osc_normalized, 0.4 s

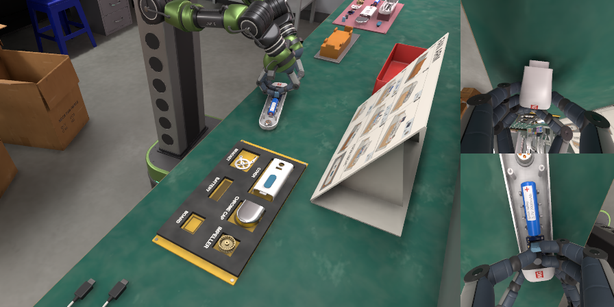R 403 -231 32, -2 9 -100, -99 -13 0, 4, tips 0 -10 127, 12 12 130, -12 11 129. L 400 -187 37, 7 -58 -81, 99 13 0, 40, tips 0 27 143, 12 -29 146, -12 -32 146. Base. Camera 676 -1121 603, -33 68 -66, 90 43 0

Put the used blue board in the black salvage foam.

[0.002, -0.006, 0.035, 0.000, 0.000, 0.000, 1.00, 0.000, 0.002, 0.014, 0.000, 0.000, 0.000, 0.000, 0.000, 0.000, 0.000, 0.000, 0.000, 0.000, 0.000, 0.000, 0.60, 0.000, 0.000, 0.000, 0.000, 0.000, 0.000, 0.000, 0.000, 0.000, 0.000, 0.000, 0.000]
